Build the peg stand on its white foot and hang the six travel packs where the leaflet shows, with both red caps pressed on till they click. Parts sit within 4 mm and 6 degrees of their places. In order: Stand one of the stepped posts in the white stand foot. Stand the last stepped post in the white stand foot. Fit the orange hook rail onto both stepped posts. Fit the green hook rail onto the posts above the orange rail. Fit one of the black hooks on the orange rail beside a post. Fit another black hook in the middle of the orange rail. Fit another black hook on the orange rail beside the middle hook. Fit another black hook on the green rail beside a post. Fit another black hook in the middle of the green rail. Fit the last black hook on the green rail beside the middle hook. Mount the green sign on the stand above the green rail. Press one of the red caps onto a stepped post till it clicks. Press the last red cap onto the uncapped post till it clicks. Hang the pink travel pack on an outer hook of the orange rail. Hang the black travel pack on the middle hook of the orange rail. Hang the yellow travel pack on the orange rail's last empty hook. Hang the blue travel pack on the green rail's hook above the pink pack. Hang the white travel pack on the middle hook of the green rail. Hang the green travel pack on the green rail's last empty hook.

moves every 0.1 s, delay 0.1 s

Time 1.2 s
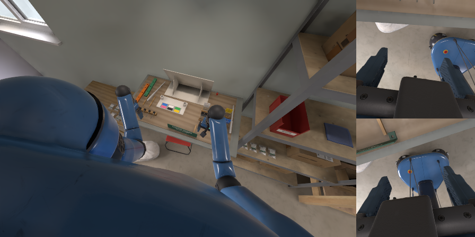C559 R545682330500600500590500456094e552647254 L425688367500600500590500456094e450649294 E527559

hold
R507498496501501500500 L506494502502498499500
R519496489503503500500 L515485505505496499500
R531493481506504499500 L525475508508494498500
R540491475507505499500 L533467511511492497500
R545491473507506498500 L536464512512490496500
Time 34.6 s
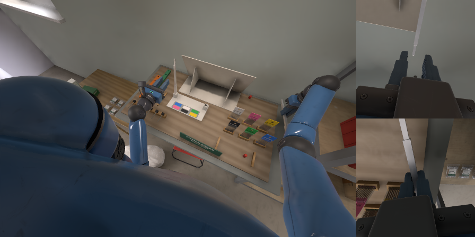C559 R650649349501600506598500481009e602609282 L483615375546500589411500546028e459653252 E527559

R487460524508484503500
R479460523508484505500
R473460522508485506500
R469461522508486507500
R468461521509486508500
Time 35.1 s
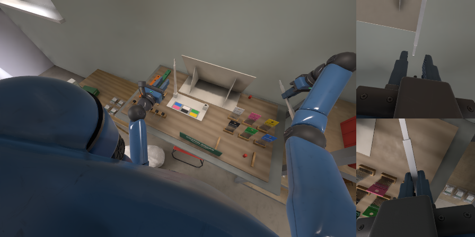C559 R640628362490597520599508511009e603598288 L483615375546500589411500546028e459653252 E527559

R467461520509486508500
R467461520508486508500
R467462520508486508500
R467464518509486508500
R465468516510487509500
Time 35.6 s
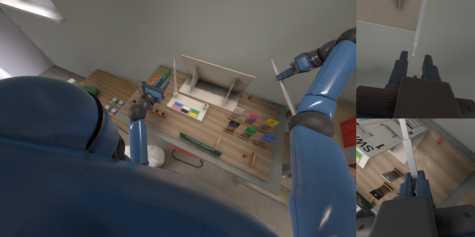C559 R622607374469590530590518539009e602588293 L483615375546500589411500546028e459653252 E527559

R465471515510488509500
R464476512511488509500
R463480510512489509500
R462485508512490510500
R462490506512491510500
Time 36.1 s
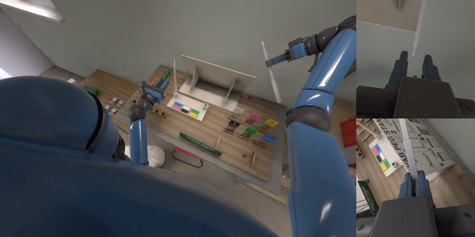C559 R602593381447576538575521562009e599585296 L483615375546500589411500546028e459653252 E527559

R462495504512491510500
R461499502513492511500
R461503499514493511500
R461507496514494511500
R461511494513495511500
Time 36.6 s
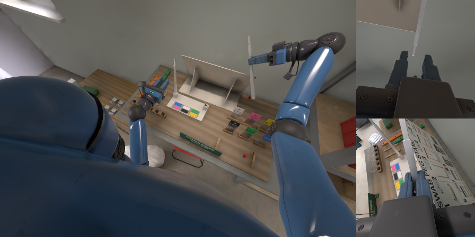C559 R580593382428553545561517577009e593600294 L483615375546500589411500546028e459653252 E527559

R461515493513496512500
R462516492513496512500
R461516491513496512500
R462516491514496512500
R462517491514496511500
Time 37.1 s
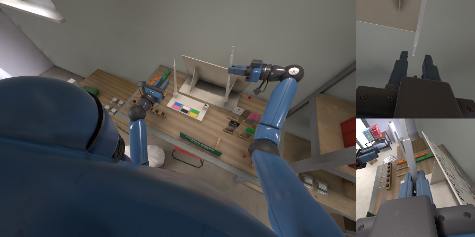C559 R559601377416523549552509585009e582621284 L483615375546500589411500546028e459653252 E527559

R466518492512496510500
R471520493510497509500
R482521495507498506500
R491520497503499503500
R497513499
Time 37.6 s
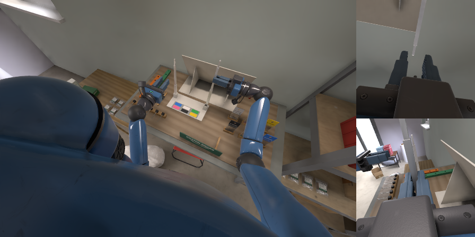C559 R544612374411500546546500589009e573634274 L483615375546500589411500546028e459653252 E527559

hold
hold
hold
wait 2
R500501500
R500503500
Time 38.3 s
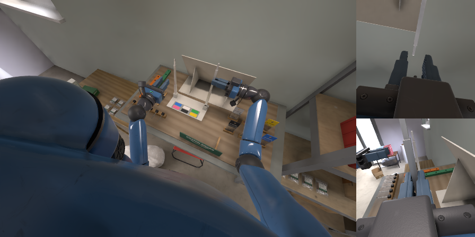C559 R544614374411500546546500589009e572634273 L483615375546500589411500546028e459653252 E527559

R500504500
R500505500
R499506500
R499505499
R500505499
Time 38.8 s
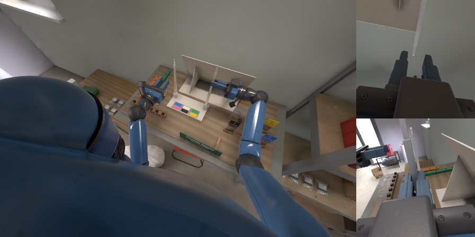C559 R544617374411500546546501589009e572635272 L483615375546500589411500546028e459653252 E527559

R500505500
R500505500
R500505500
R500505499
R500505499
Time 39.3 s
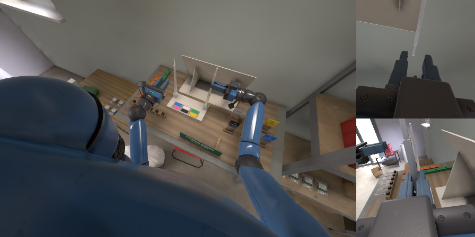C559 R544620374411500546546501589009e572635272 L483615375546500589411500546028e459653252 E527559

R500505500
R500505500
R500505500
R500505499
R500505499
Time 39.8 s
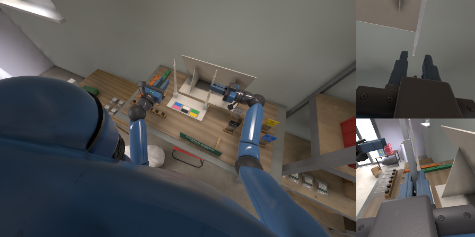C559 R544623374411500546546501589009e572636271 L483615375546500589411500546028e459653252 E527559

R500505500
R500505500
R499505500
R499504499
hold
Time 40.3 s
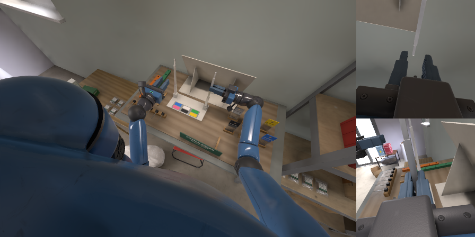C559 R544626374411500546546500589009e572636271 L483615375546500589411500546028e459653252 E527559

hold
hold
R500502500500500500515
hold
hold
R500500501
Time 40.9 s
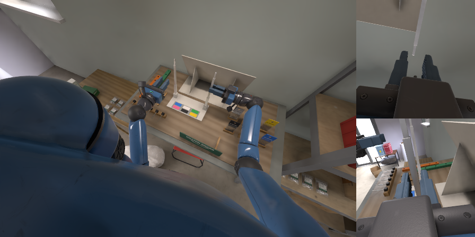C559 R544627374411500546546500589024e572636271 L483615375546500589411500546028e459653253 E527559

hold
hold
hold
hold
hold
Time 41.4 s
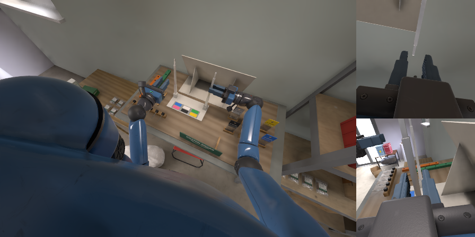C559 R544626374411500546546500589024e572636271 L483614375546500589411500546028e459653253 E527559

R512499493 L496505506496500502500
R524499487499500500500 L492511513492500505500
R524496485497504499500 L489516518488500507500
R517491486494508498500 L486519522485499507503
R507488489491511497500 L484520523484499508500
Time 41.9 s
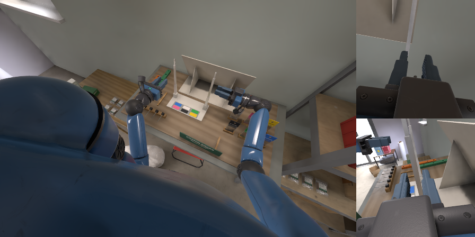C559 R552625368414503550550502586024e574638267 L479620381546515588411500546028e459654260 E527559

R499487491490513497500 L483520523484500508500
R501491488490515498500 L484521522484500508500
R508497484490515498500 L484521522484499509504
R516503479490515498500 L484520522484499509500
R521508475490515499500 L485519522484500508500
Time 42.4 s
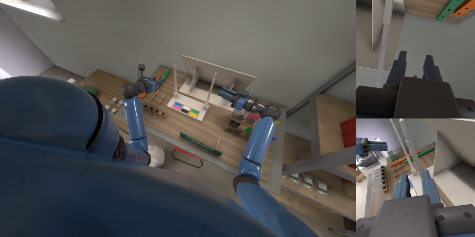C559 R556621361430518569571514569024e570645255 L471632394540547578411500545032e457653282 E527559

R522510473490515499500 L484519521484500508500
R522510473490515498500 L483520521484500509500
R523510473490515498500 L483520521484500509500
R523511473490515499500 L484519521485500508503
R524512473490515499500 L484519521485499508500
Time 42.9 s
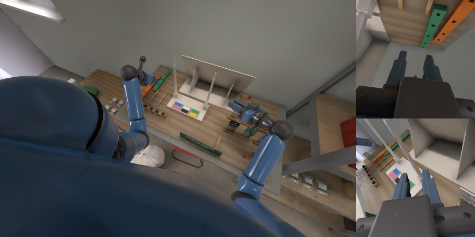C559 R568627346453535581588523541024e566651241 L461643406531574560411501545032e453646304 E527559

R524512472490515499500 L483519520484499509500
R524513472490515499500 L483518520484500509500
R525514472489515498500 L483517521485500508500
R525515471489514498500 L483517520485499508500
R526516471489514499500 L484516518486499508500
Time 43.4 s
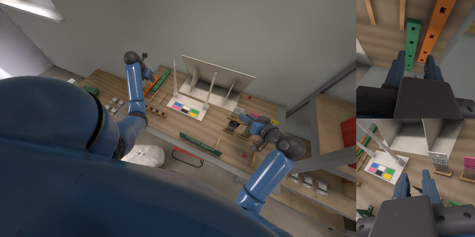C559 R582633331479551583596525509024e562653230 L452653417518592534411501545035e451634323 E527559

R526517471489515499500 L487513515488500507500
R527517471490515499500 L491509511492500505503
R528517471490515499500 L495504506496500503500
R528519470489515499500
R528519470489515499500
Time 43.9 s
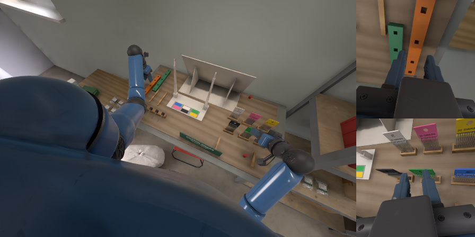C559 R597642315503567575595523477024e558654222 L447658423509598518410500545038e451622335 E527559

R528520470489515499500
R529521470489515499500
R529521470489515499500
R529522470489515499500 L500500500
R529522470489515499500
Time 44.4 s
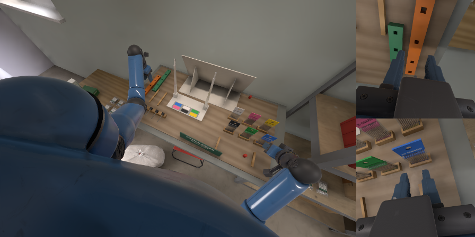C559 R613653298523579556584514447024e555654219 L447658423509598519410500545038e451622335 E527559

R528521470489515500500
R527519471489515500500
R522516476491512499500
R516512482494508499500
R509506491496504500500
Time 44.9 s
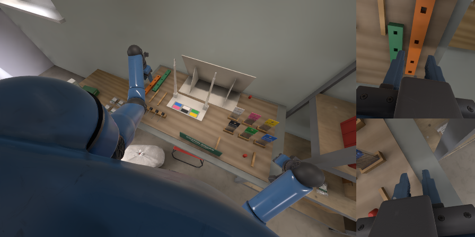C559 R627663283535587534567502426024e555654219 L447659423509598519410500545038e451622335 E527559

R503502497498502500500
hold
hold
L501513502
L502526505
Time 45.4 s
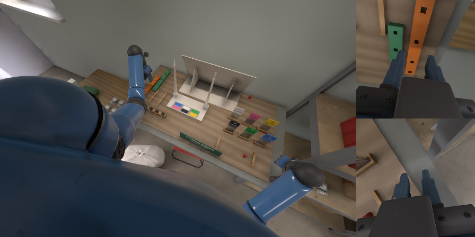C559 R628665282536588531565500424024e555654219 L447659423509598519410500545038e451622336 E527559

L503532506
L503530506
L502524504
L502516503
L501508502
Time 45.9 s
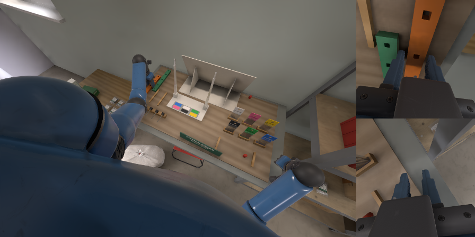C559 R628664282536588531565500424024e555654219 L448674426509598518410500545038e451622336 E527559

hold
hold
L500499499500500500462
hold
L500500500
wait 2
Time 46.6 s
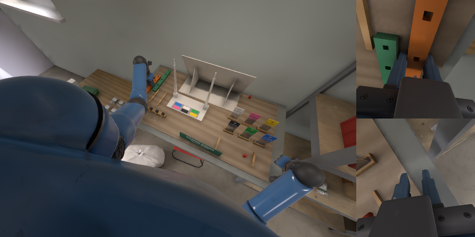C559 R628664282536588531565500424024e555654219 L448676426509598519411500545030e451622336 E527559

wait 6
L499501500
hold
hold
R500487500 L500489500
R500474500 L500477500
R500471500 L500469501
R500475500 L500466500
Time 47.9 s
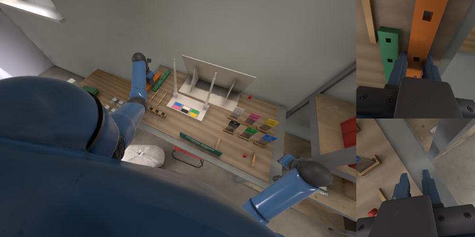C559 R628657282537588531565500424024e558654221 L448670426509598519410500545029e452622336 E527559

R500485500 L500463500
R500495500 L500462500
L500467499
L500473500
L500485500
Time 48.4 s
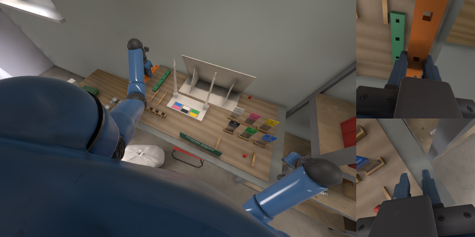C559 R628652282536588531565500424024e562654225 L448651426509598519410500545029e451618339 E527559

hold
hold
B500500501
B498505507
B494515517
B489525528
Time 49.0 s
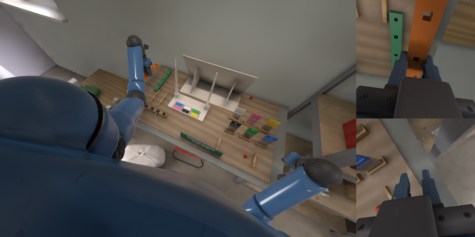C559 R627653282536588531565500424024e561654224 L448648426509598518411499545029e451617341 E527559

R495496500 B485533538
B483538545
B483540547
B483539545
B484535541
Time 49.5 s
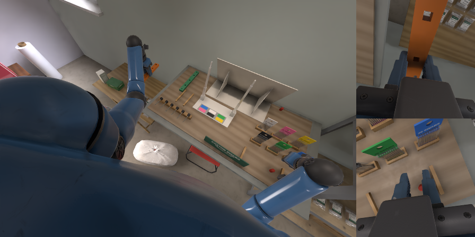C559 R629652282537588531565499424024e565654223 L449649426510598518410500545029e456617340 E527559

B488528534
B492519523
B496509511
hold
hold
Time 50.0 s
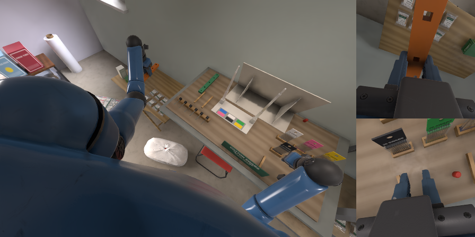C559 R629651282537588531565499424024e563654224 L449649426510598518411501545029e452617340 E527559

hold
hold
hold
E495498
E474490
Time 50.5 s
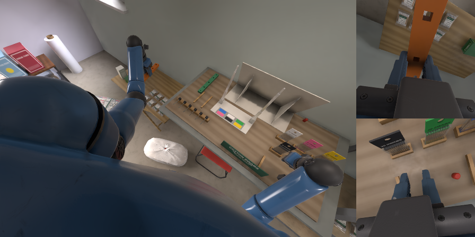C559 R628652282536588531565500424024e562654225 L448649426509598518410500545029e452617340 E527559

E442477
E410464
E390456
E388455
E405462
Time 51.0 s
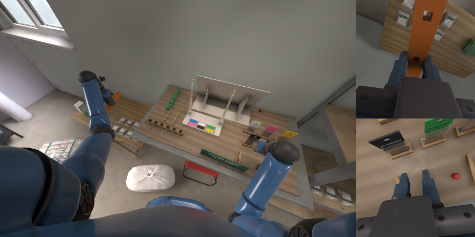C550 R600655324522588542589500455024e560657246 L378651389501598521400500507029e414620311 E504550

E438475
L501499500
hold
hold
hold
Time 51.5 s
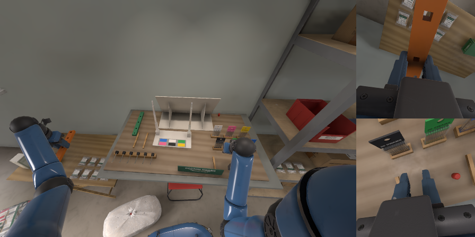C544 R570657346509588547598500481024e553659260 L339654348496598520402500480029e395622282 E489544

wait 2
L509493507499504500500
L519486516499509500500
L528480523498513501500
L534477527498516501500
L537475529498517500500
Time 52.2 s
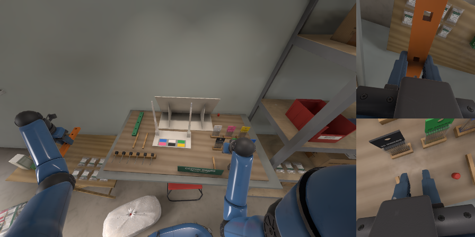C544 R570657346509588547598500481024e553659261 L347649354498598519400499491029e397619287 E488544

L537476528497516500500
L537476528498516500500
L538476528499517500500
L538476528499516499500
L539476527499516499500
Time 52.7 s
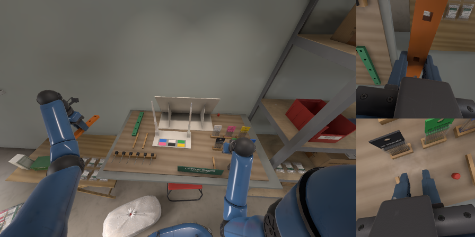C544 R570657346509588547598500481024e553659260 L367636370502599515403499523029e404609299 E488544

L540477527499516500500
L540478526499516500500
L541477524500516499500
L542477523500515499500
L543477520500515499500
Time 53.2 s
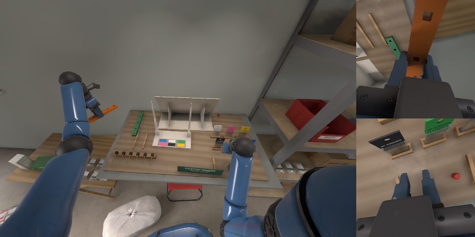C544 R570657346509588547598500481024e553659260 L388623385507599511414500552029e413595310 E488544

L544477518500516499500
L546478515500516499500
L547478513500515499500
L547478510500515499500
L547478508500515499500
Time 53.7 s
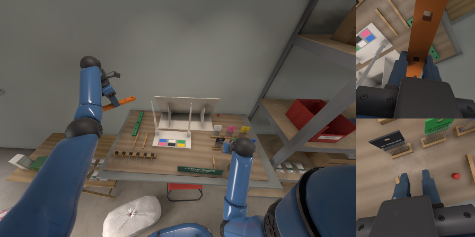C544 R570657346509588547598500481024e553659260 L413612395512599508433502574029e425580317 E488544

L548480505500515499500
L549482503500515498500
L551484502500515498500
L551486500500514499500
L551489497501514499500
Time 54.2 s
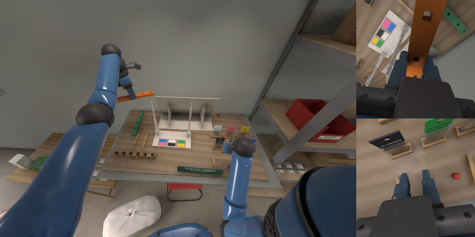C544 R570657346509588547598500481024e553659260 L440601398516599504458504590029e438568320 E488544

L552491495501515499500
L552494494501515498500
L552495492501514498500
L552497491501514498500
L551497491502514499500
